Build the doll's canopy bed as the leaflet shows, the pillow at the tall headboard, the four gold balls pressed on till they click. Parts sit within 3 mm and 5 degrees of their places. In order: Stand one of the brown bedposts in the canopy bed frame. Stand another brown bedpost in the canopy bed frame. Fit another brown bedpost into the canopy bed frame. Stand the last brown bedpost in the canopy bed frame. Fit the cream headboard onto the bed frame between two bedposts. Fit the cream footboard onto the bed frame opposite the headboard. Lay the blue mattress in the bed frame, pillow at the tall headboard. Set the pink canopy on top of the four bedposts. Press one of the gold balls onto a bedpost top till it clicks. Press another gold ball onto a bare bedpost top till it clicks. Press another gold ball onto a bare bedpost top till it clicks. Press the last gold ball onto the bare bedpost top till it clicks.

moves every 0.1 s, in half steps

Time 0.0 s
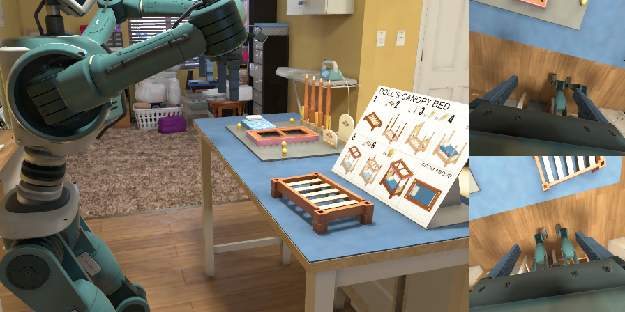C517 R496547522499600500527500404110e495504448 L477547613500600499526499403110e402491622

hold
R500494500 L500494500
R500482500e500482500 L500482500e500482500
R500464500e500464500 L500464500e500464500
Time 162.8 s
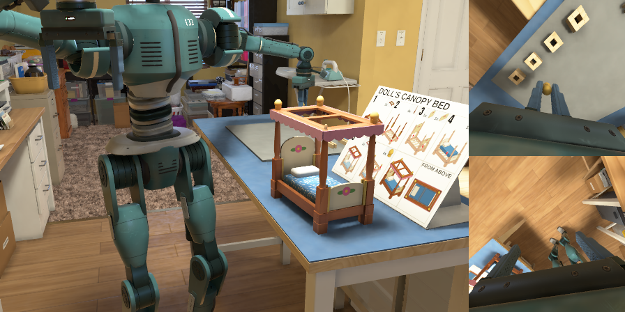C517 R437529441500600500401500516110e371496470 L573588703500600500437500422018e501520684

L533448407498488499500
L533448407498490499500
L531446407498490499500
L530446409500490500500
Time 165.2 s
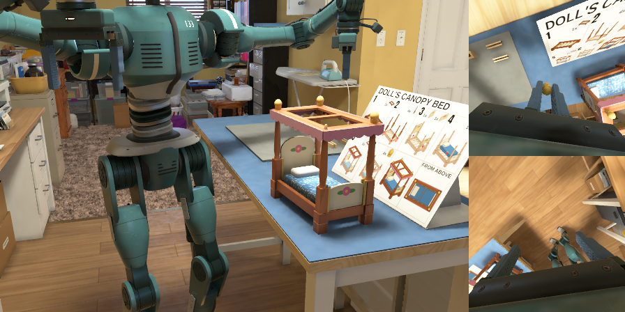C517 R437529441500600500401500516110e371497470 L583543578501600500477500403018e559514647

L466502394500490500500e545512415
L468504394500490500500e538510411
L467504396500490500500e533512405
L466504394498490501500e526502408
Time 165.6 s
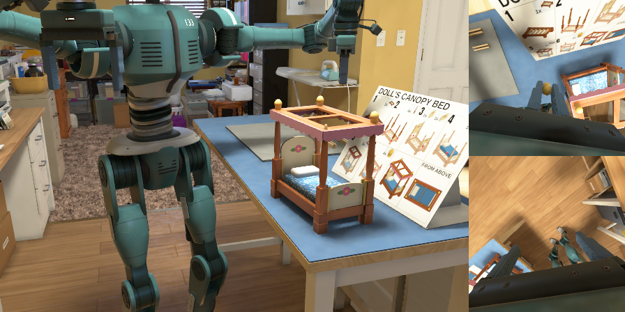C517 R437530441500600500401500517110e371496470 L576544556501600501485501401018e567516628

L466504394498490499500e520488408
Re500498500 L468502394498490499500e511476410
L468502394498490499500e505472410
L467504396498490499500e499476409
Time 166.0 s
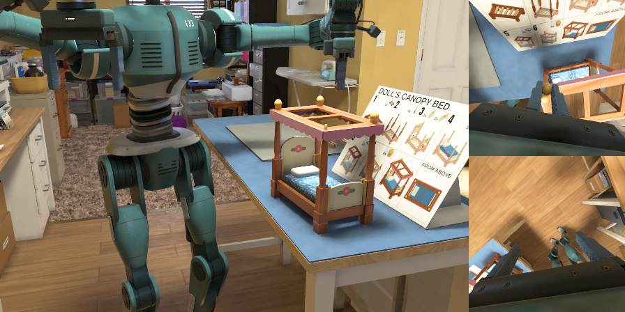C517 R437529441500600500401500516110e371497470 L569545533500600500492501400018e570512608

L467504396500492500500
L467504396500492500500
L468504394498490499500
L468502394498490499500
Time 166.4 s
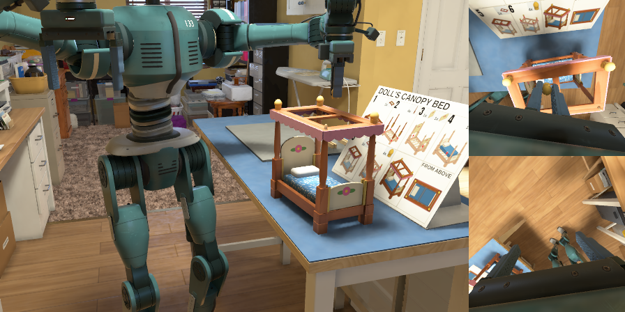C517 R437529441500600500401500516110e371497470 L561545511500600501499501400018e567510586

L466502394498490499500
L466504394498490499500
L467504396499490498500
L469504397499490498500
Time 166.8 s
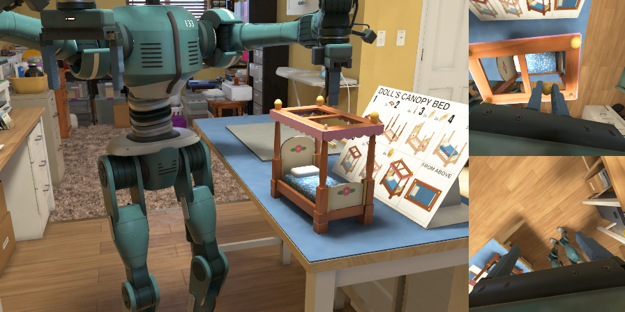C517 R437529441500600500401500516110e371497470 L554546489501600501507501400018e557509564

L470502401498492499500
L473502408498492499500
L482502435498494499500
L493502471
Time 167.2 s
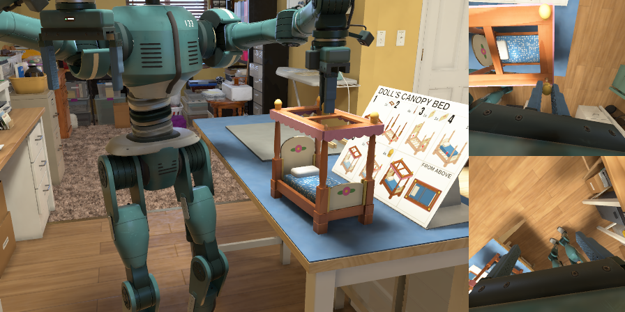C517 R437530441500600500401500516110e371497470 L548546472500600501512501401018e539506546

L502500494
hold
hold
L499508502
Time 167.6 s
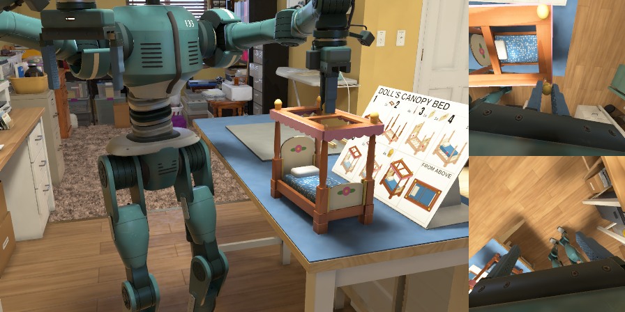C517 R437529441500600500401500516110e371497470 L549546472500600500512500401018e538506545

L502520507
L506526508
L505524503
L500522500e505504503
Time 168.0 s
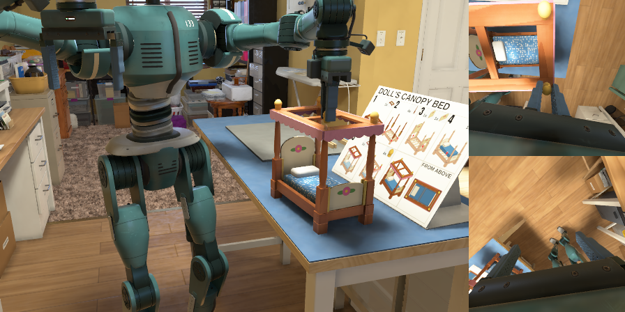C517 R437529441500600500401500516110e371497470 L549552473500600500512500401018e541509547

L500520500
L500514500
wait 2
L502502501
L502510501
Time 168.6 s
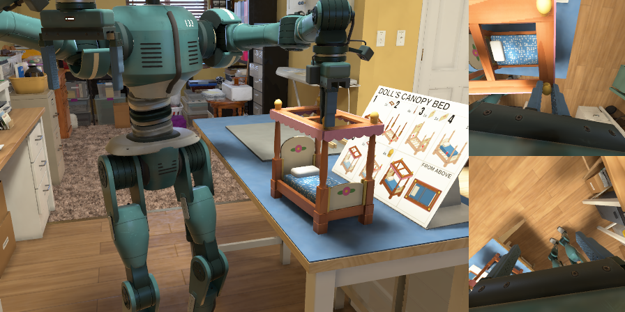C517 R437529441500600500401500516110e371497470 L549554473500600500512500401018e541509547

L502516501
L501524502
L502530501
L504530501
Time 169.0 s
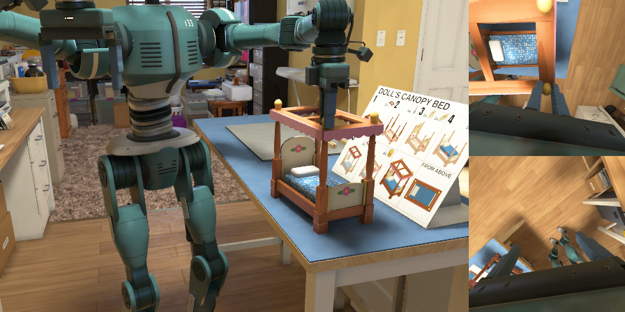C517 R437529441500600500401500517110e371497470 L549555473500600499512499401019e542510548

hold
hold
hold
L502514501
L502506501
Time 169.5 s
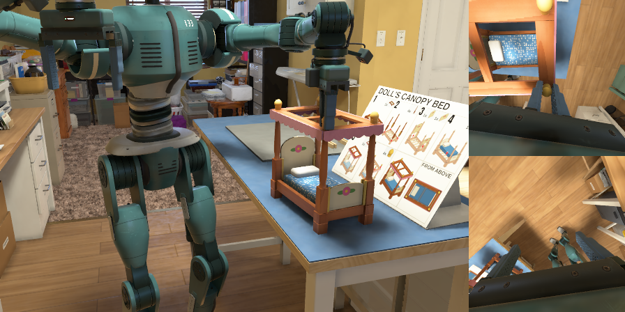C517 R437529441500600500401500517110e371497470 L549555474500600500512500401018e542510548

L502500501
L502494501
L502492501
hold
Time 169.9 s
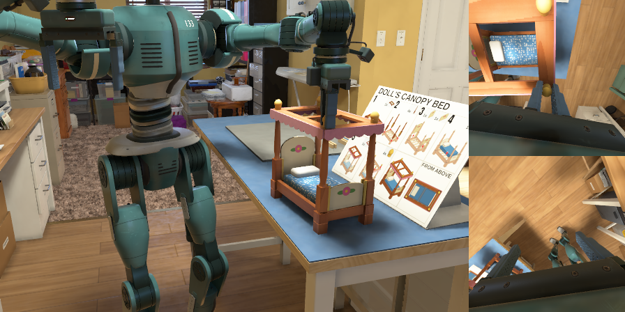C517 R437529441500600500401500516110e371497470 L549554473500600500512500401018e542510548

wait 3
L500502500
L500506500502500501514
hold
hold
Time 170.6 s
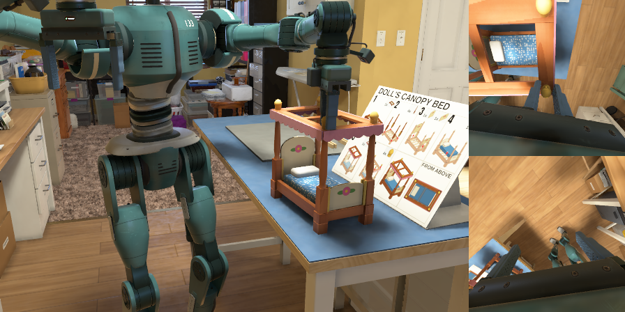C517 R437529441500600500401500516110e371497470 L550555473500600501512501401029e541510547

hold
L500496500
L498470499
L497442503
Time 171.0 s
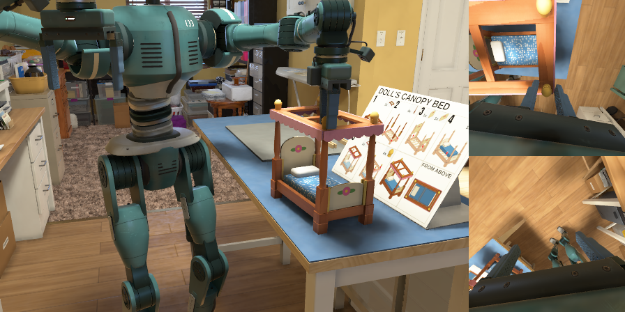C517 R437529441500600500401500516110e371497470 L549553473500600501512501401032e541509547

L492432516
L485442533
L478460550
L476474558500500500500e552494555
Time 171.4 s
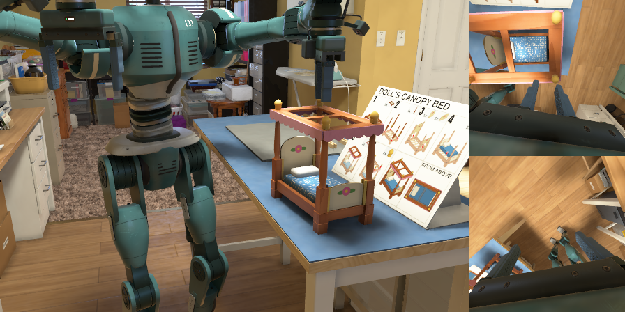C517 R437529441500600501401500516110e371497470 L546541480500600501512501401032e546505552

L483488541
hold
hold
hold
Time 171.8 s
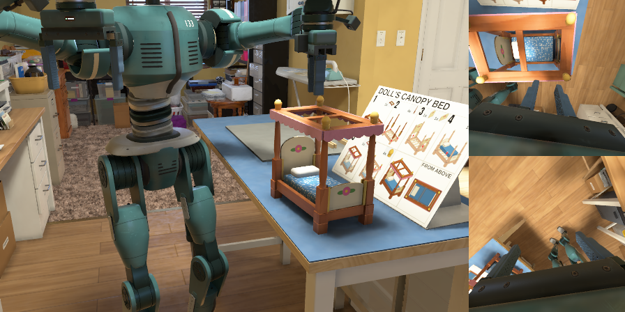C517 R437529441500600501401500517110e371497470 L544539485501600501512501401032e550504557

hold
hold
hold
L501502498
hold
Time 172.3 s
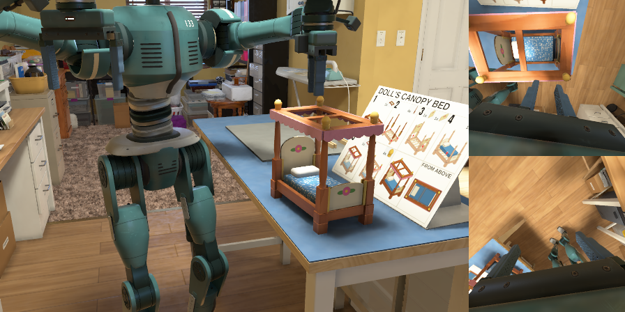C517 R437529441500600500401500516110e371497470 L544539485500600501512501401032e550504557

hold
hold
hold
hold
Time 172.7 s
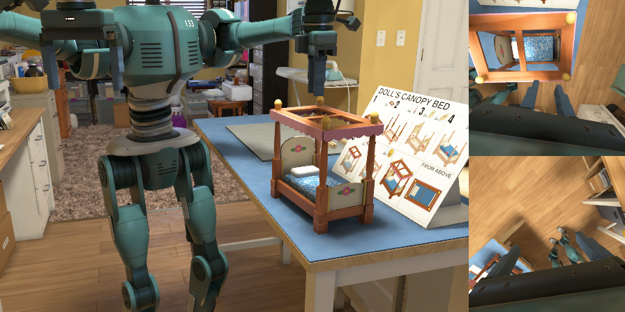C517 R437529441500600500401500516110e371497470 L544539485500600501512501401032e550504557

hold
hold
hold
hold
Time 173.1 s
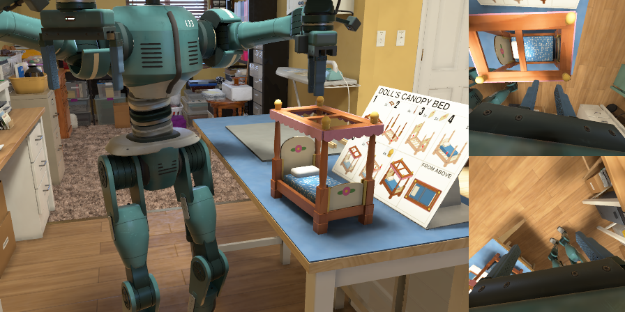C517 R437529441500600500401500516110e371497470 L544539485500600501512501401032e550504557

done
